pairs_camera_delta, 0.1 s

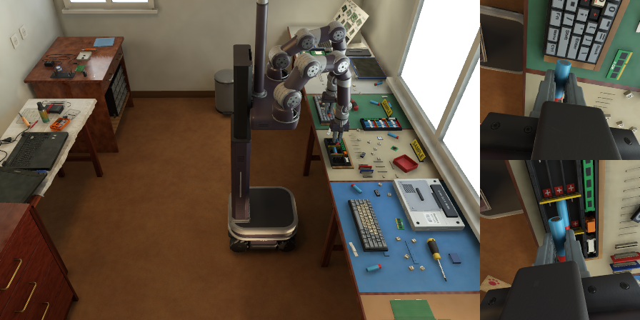R 530 -111 2144, 0 75 66, 100 -1 2, 17. L 531 -296 2352, -1 75 66, 100 -1 2, 17. Base. Camera 1435, 0 -75 -66

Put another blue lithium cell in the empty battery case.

R: position x=-11 y=+13 z=+13 rotation rx=+0.0 ry=+0.0 rz=-0.1 grip=-17 | L: position x=+15 y=-2 z=+2 rotation rx=+0.1 ry=+0.0 rz=+0.1 grip=-17 | base forward=+0 left=+0 turn_left=+0.0
